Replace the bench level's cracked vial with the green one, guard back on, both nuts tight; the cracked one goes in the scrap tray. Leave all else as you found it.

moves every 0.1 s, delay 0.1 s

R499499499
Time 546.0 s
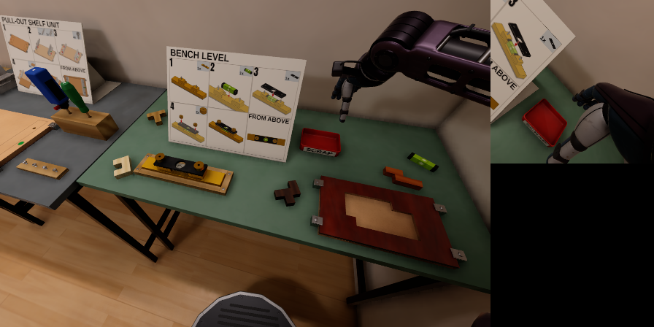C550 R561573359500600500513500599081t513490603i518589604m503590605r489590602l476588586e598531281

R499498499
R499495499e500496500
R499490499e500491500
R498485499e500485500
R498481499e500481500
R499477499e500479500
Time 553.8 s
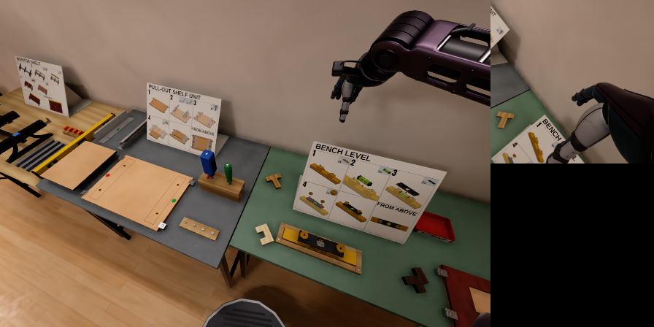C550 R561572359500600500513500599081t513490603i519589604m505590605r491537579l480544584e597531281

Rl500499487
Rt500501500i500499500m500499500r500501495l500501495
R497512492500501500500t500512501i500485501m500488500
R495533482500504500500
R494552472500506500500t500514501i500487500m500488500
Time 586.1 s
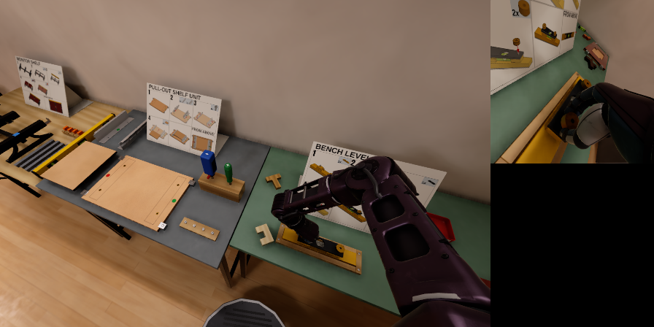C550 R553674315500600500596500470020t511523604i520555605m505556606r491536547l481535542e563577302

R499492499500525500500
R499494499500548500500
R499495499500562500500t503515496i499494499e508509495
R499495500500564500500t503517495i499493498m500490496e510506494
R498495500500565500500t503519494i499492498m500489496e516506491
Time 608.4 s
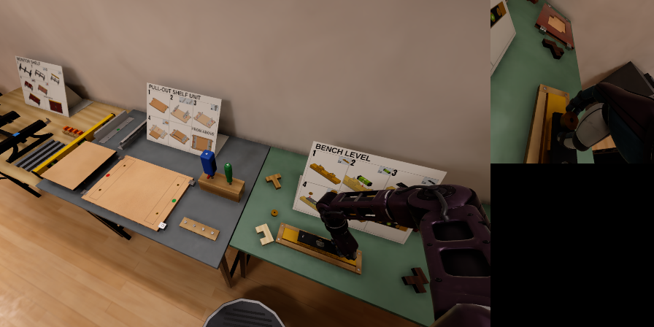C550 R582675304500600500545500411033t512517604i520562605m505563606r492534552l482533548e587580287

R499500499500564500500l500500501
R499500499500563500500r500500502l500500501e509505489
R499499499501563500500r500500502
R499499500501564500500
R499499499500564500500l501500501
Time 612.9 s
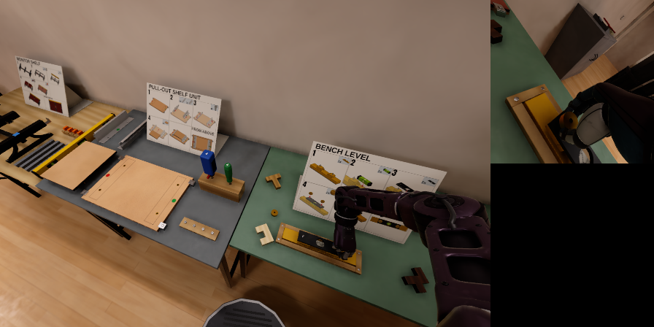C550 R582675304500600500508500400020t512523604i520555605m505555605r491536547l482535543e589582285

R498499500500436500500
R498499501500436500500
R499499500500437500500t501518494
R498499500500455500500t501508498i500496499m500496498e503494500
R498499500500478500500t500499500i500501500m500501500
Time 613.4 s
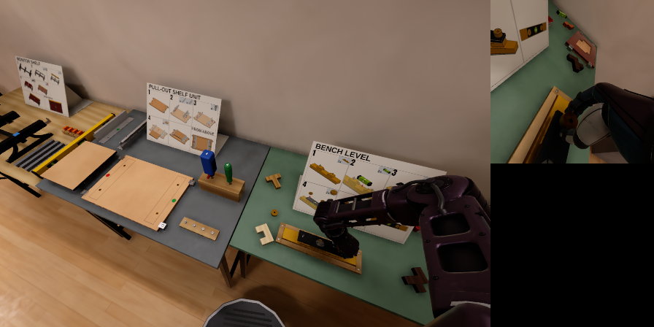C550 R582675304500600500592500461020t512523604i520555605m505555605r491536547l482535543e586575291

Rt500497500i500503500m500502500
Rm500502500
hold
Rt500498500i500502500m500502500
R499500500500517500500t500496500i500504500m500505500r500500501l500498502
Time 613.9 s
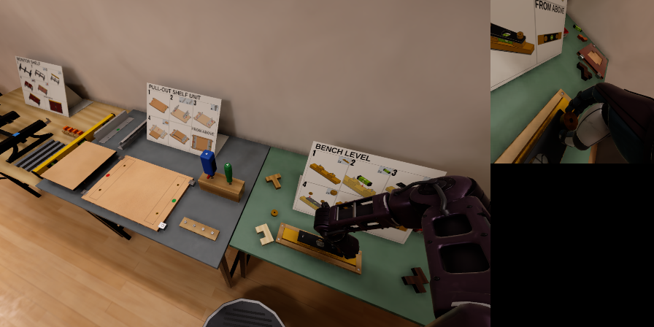C550 R582675304500600500595500470026t512520604i520558605m505558605r491536547l482535543e587575290

R500500500500541500500t501497500i500503500m500505499r500498505l500499502
R500500500500559500500m500503500r500499504l500498505
R499500499500564500500l500499503
R499499499500565500500r500500502l500500501
R499499498500564500500m500499500l501500501
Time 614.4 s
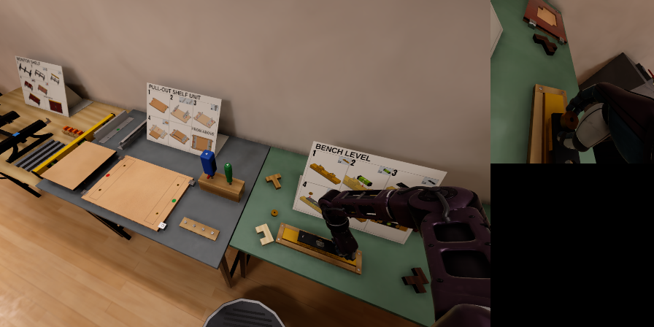C550 R582675304500600500534500406033t512517604i520562605m505563605r491534552l481533547e587581287

R499499499500563500500r500500502e508506489
R499500499500563500500
R499499500501564500500r500500502l500500501
R499500499501564500500l500500501
R500499499501563500500l500500501e528496469
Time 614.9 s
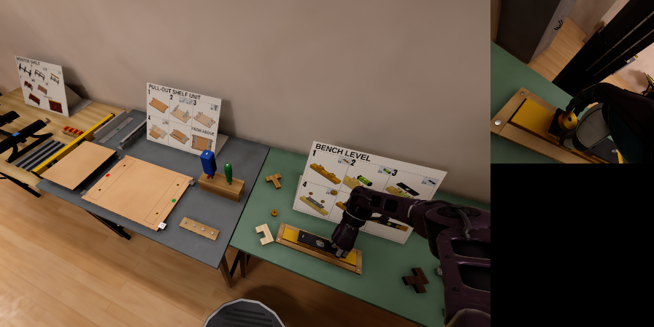C550 R582675304501600500431500427032t513517604i520562605m505562605r491534554l482533549e595583278

R499499498501563500500r500500501l500500501
R499499498501563500500
R498499499501564501500
R498499499501564501500
R498499498501564500500
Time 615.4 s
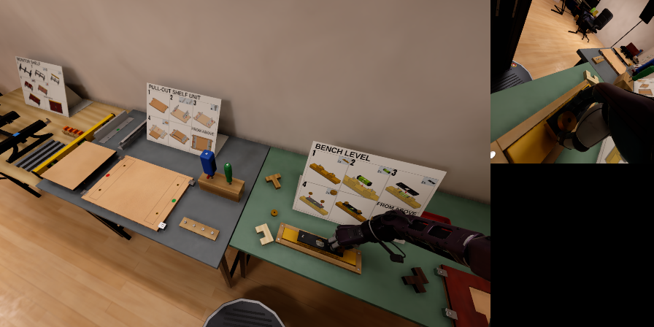C550 R582675304501600500402501518032t513517604i520562605m505562605r491534555l482533550e606580263

R498499498501564500500
R498499499501564500500
R497499499501564500500
R497499499501563500500
R497500498500564500500
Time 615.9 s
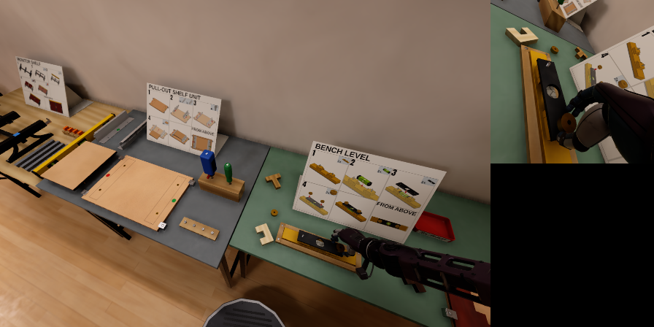C550 R582675305500600500483500599033t512516604i520562605m505562605r491534555l482533550e612578250

R497499498500564500500t500499501i500499501m500498500
R497499498500564499500i500496500m500495500
R497499499500563499500i500495500m500495500e481527517
R497500499500546499500i500494500m500495500
R497499499500522499500i500495500m500495500
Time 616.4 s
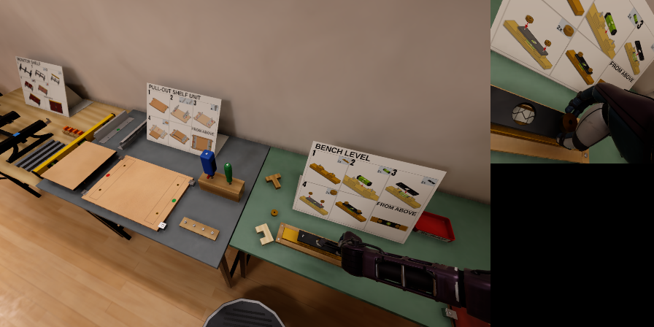C550 R582675304499600500572501569030t512515605i520558605m505558605r491534555l482533550e607587253

Rt501508499i500498500m500498500l501500500
R497499499500500499500t501515497i499496499m500495498r500500498l501500499
Rt502522494i499492497m499491496l501500498
Rt502521493i498490496m499490495r500500498
R498499500500492500500t502520494i498488496m499487495r500500498l501500498
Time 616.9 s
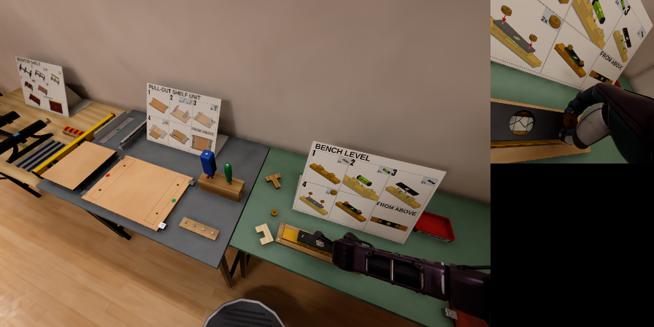C550 R582675304500600500579500561020t512523604i520555605m505556605r491534553l482533548e604590255

R499499501500471500500r500500498l500500498
R499499501500449500500r500500498e517477485
R499499500500438500500t502521493i499491497r500500498l500500498
R499499500500436500500
R499499500500436500500t500521493m501490496r500500498l500501498
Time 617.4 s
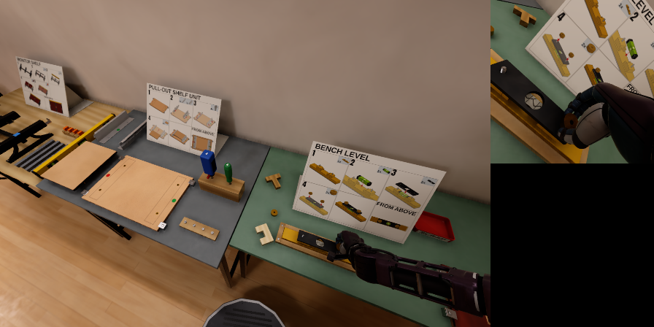C550 R582675304500600500522500597019t514522604i520553605m504554605r492534551l482533546e610583251

R499499500500435500500
R499499500500435500500
R499499501500435500500t498521493i499492498r500501498l500501499e495499519
R499499501499435500500
R499499501499436500500t497520493i499493498m499491496l500501499
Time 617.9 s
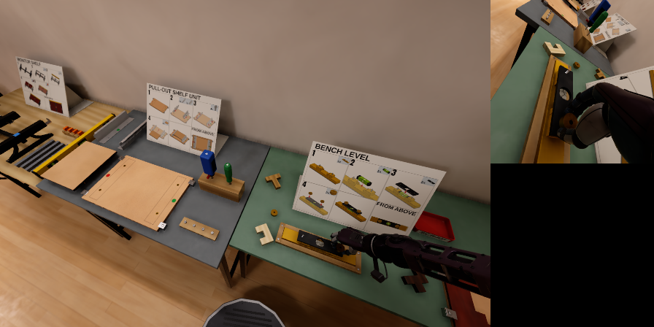C550 R581675304500600500416500554019t514522604i520553605m506554605r492535548l482535544e610578256

R499499501499435500500t497518494i499494498r500501499
R499499502500435500500t497517495m500492497
R499499502500435500500r500501499
R499499502500436500500t497516495
R498500502500437499500
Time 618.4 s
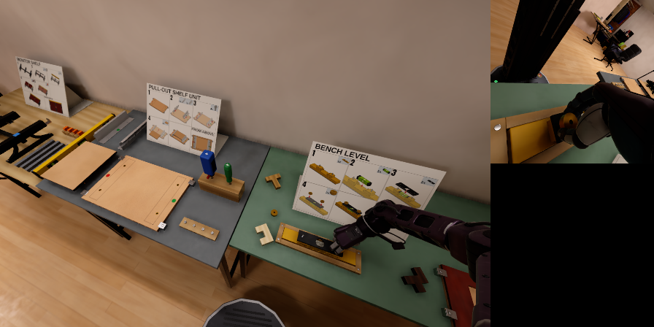C550 R582675303499600501414500449019t514522604i521553605m506555605r492536547l481535543e599583273

R498499502500436499500i498494498
R498499502500435499500t497517495m499491496
R497499502500435499500t498518494i498493498m499490496
R497499502500436499500t498519494i499492498m499489496e484490521
R497499502500435499500t498520493i499491497m500489495
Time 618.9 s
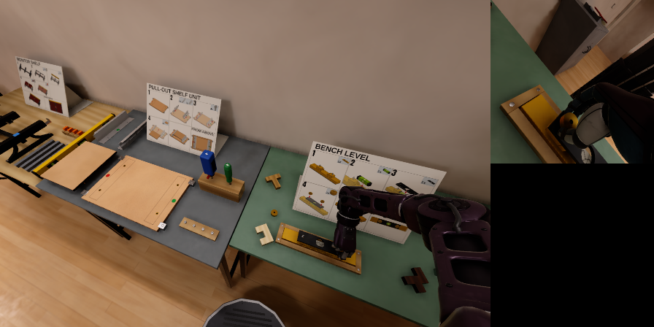C550 R582675303500600500496500400019t514523604i520554605m505555605r492536547l481535543e590582284

R497499501500435500500m500488495
R497500501500435500500t498519494
R497500500500435500500
R497499499500443500500e502492502
R497498499500465500500t501518494i498493498m499488495
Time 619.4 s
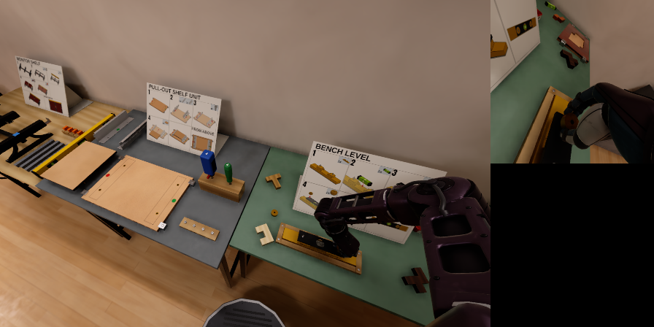C550 R582674304500600500592500460019t511523604i520553605m506556606r492536547l481535543e587575290

R497497499500487500500
hold
hold
hold
R498495499t501517495
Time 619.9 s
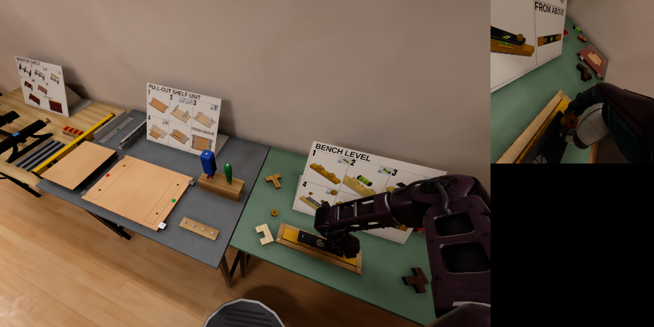C550 R582674304501600500596499470019t512523604i520553605m505556606r492536547l481535543e587574290

R498491499500504500500
R498491499500525500500
R499494499500548500500t500511497i500496499m500491497
R499495500501562500500t500513497
R499496500500565500500t501515496i499495498m500490496
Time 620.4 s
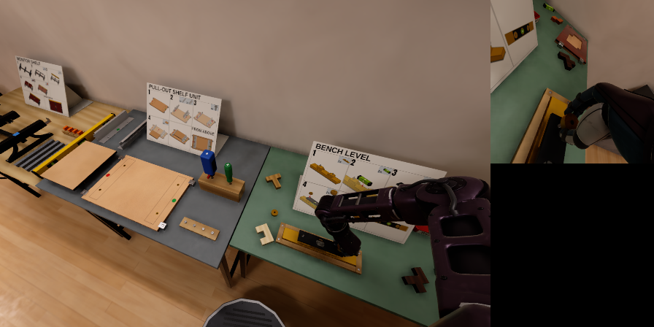C550 R582671304501600500575499433020t512522604i520553605m505556606r492536547l481535543e588574289

R499496499500565500500t501517495i499494498m500489495e505505493
R501496498500565500500e509503490
R508496495501562500500t501518494e518502482
R518498489501561500500t502519494i499493498m500488495
R524499485501560500500t502520494
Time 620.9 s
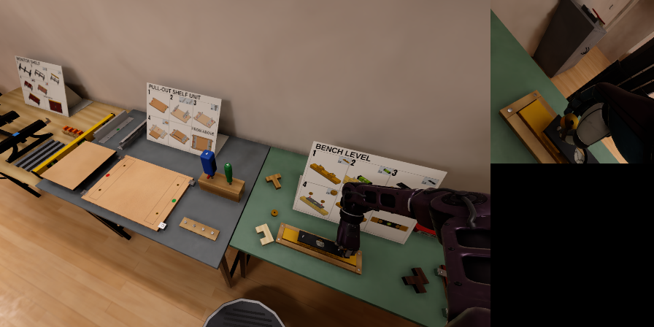C550 R584669303501600500474500403019t512522604i520553605m505555605r492536547l481535543e593577284

R526499484501560500500
R525499484500560500500i498493498m499488495
R524499484500559500500t502519494
R524500485501559500500
R524501485501559500500
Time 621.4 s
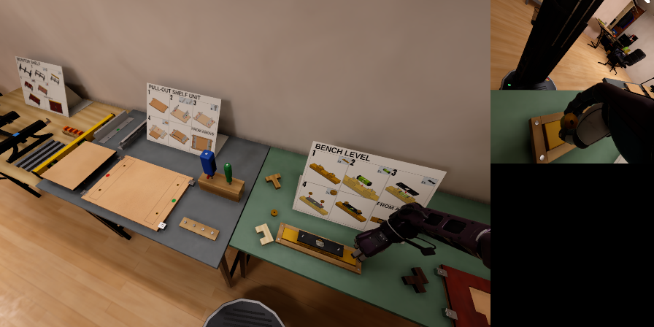C550 R596669296500600499404500474019t512522604i520553605m506555605r492536547l481535543e607577264

R524503484501560500500t501518495i499493498m499489496
R523506484501560500500
R521512486501560500500
R517516489501557500500t501517495
R512516492500547500500
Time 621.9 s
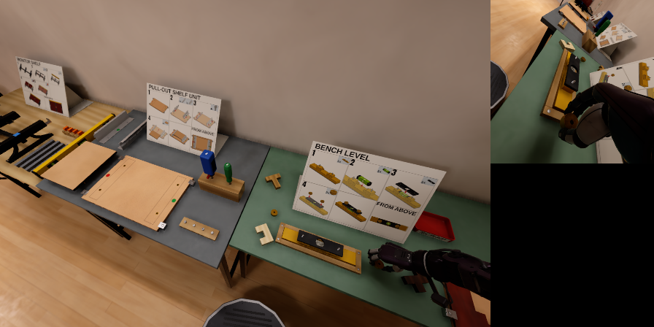C550 R608673290500600500428499570019t513522604i520553605m505555605r492536547l481535543e615574243

R506515494499536499500
R503514496500530499500t500516495i499494498m500490496
R501513497500528499500t500515495i499495498
R500512498500527500500
R498511498500524500500t501516495i499494498
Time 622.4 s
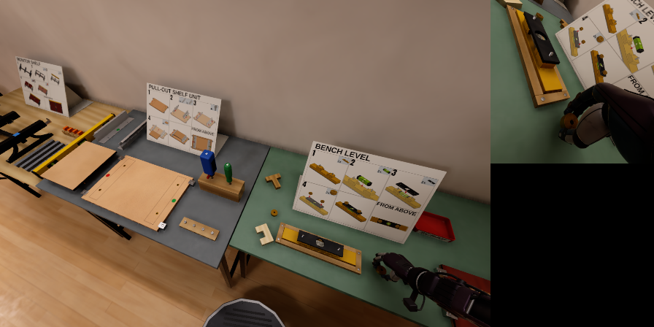C550 R612681288500600500486500599019t513522604i520553605m505555605r492536547l481535543e613581229

R498510498500523500500t501519494i499493498m500488495
R500509498500524499500t501520493i498492498e479531470
R500509499500524499500e477531475
R500509500500519499500
R499509501500511499500t501517495i499493498m499489496
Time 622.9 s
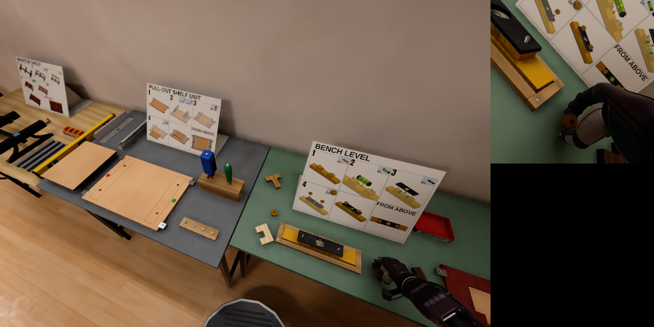C550 R612686287499600500525500597019t513523604i520553605m506555605r492536547l481535543e604596216

R499507501500505499500t500507498i500497499m500495498
R499505501t500499500i500501500m500501500
R499503501t500497500i500503500m501503500
Rt500496500i500505500m500505500
Rt500493500i500509500m500508500r500500502l500499502
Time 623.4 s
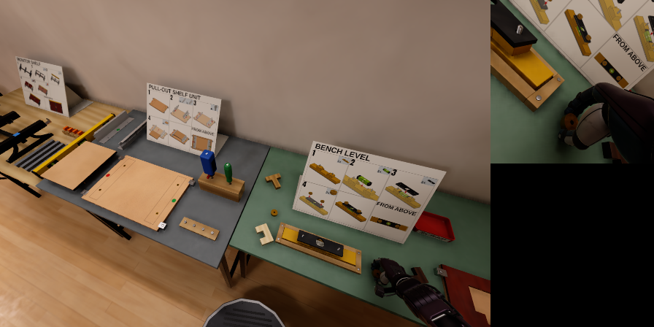C550 R612688287500600500529500596024t513520604i520555605m506558606r492536547l481535543e601599216

Rt500495500m500506499r500499503
Rr500498506l501498505
Rl500499502
Rr500500503
Rr500500502l500500501
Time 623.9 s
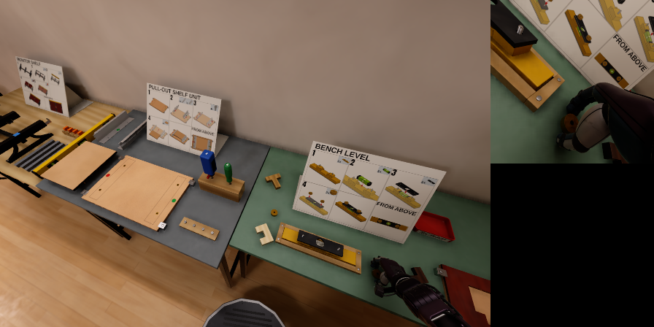C550 R612688287500600500529500596037t513515604i520564605m506564605r492534553l481533547e601599216

Rr500500502
hold
Rl500500501
Rr500500501l500500501
Rl500500501
R499496500t500492500i500508500m500507500l501500502
R499487500
R497475502500501500500
R491461505
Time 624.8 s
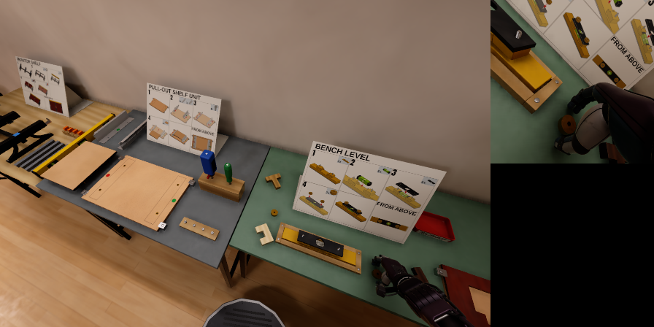C550 R612683287500600500529500596051t512508604i520571605m506571605r492534555l482533550e603596214

R480457510500502500500
R465466517500502500500
R453479523500502500500
R447490527
R445497528500501500500
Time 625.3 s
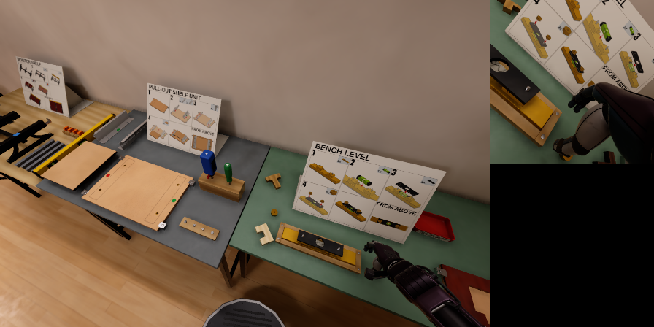C550 R595669296500600500532500595052t512507604i520571605m506571605r492534555l482533550e601598213

R445500528500502500500
R448501526500502500500
R454501523500502500500
R465500518e478520518
R475500513500502500500e485513513
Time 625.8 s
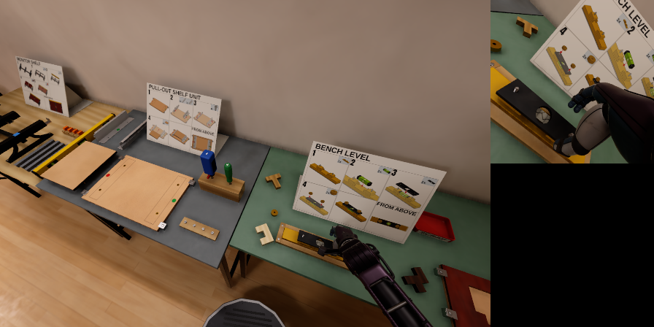C550 R573669307500600500535500594052t512507604i520571605m506571605r492534555l482533550e588613221

R484500508
hold
hold
R499500500
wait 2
R498507500
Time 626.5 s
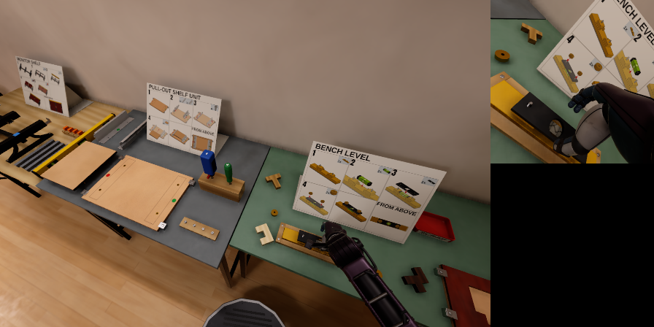C550 R568669310500600500537500593052t512507604i520571605m506571605r492534555l482533550e584617225

R498516500
R498519500
R498515500t500505500i500496500m500497500
R499511500i500494501m500494501
R499508500t500509500i500496500m499497500r500500499l500500499
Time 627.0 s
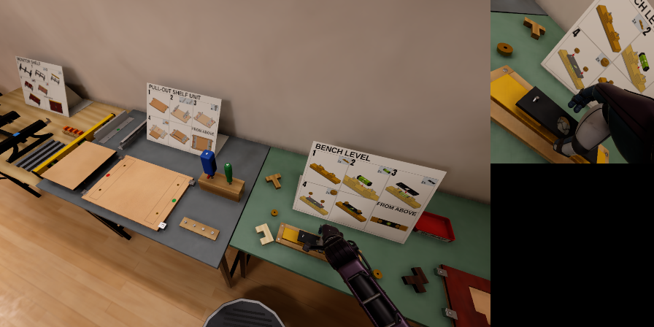C550 R567676309500600500536500593049t513509604i520570605m506570605r492534555l482533550e581619225

R499505500t500505500i500495500m500495500r500499500l500499500
R499503500t500504500i500494499m500495500r500499500
Rt500503500i500495500
R499501500t500502500i500499500m500499500r500501500
Rt501511499i499496500m500497499r500501499l500501499
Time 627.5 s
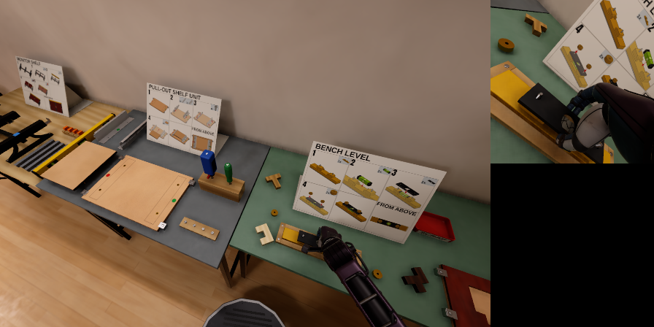C550 R567678309500600500536500593038t513514604i520564605m506564605r492534555l482532550e580619225

Rt501519496i499492498m499493497r500500497l501500498
Rt502521495i499490498m499491497r500500497
R500498501t502521495i499488498m499490498l501500498
R500494501m500490498r500500498l500500498
R500489501r500500498l500500498
R499485500i499489498r500500498l500500498
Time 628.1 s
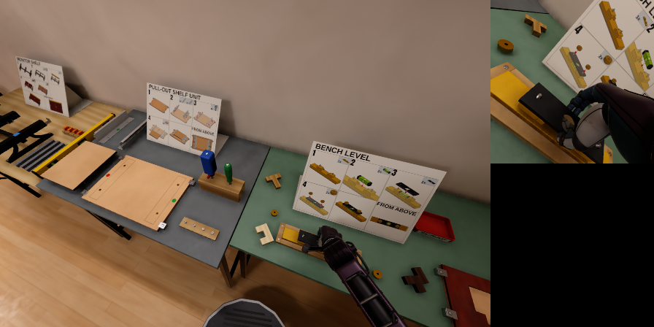C550 R567677309500600500536500593035t513516604i520563605m505563605r492534552l483533547e580619225

R501482500
R505481499r500500498l500501498
R517482499
R537487497
R554492496r500501498l500501499e536471494
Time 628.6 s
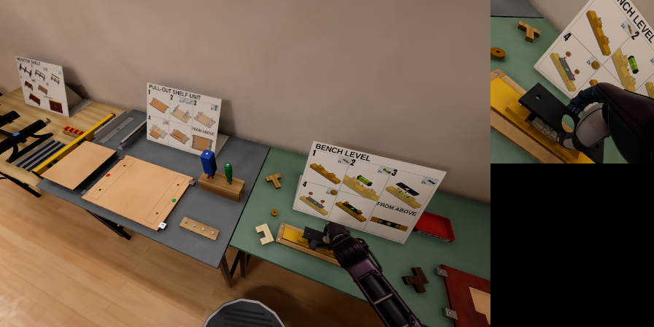C550 R572668309500600500537500593035t513516604i520563605m505563605r492533549l482533544e585616224

R563496495
R564498496
R563499496
R562501496t501521495r499501499l500501499
R562508495
